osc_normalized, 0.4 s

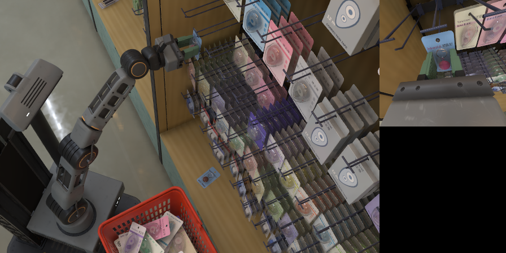R 363 480 788, 71 70 -9, 70 -71 -4, 31. Camera 621 -340 1949, -13 43 -89, 94 33 2

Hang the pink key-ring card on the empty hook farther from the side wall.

[0.055, 0.054, -0.039, 0.000, 0.000, 0.000, 0.45]
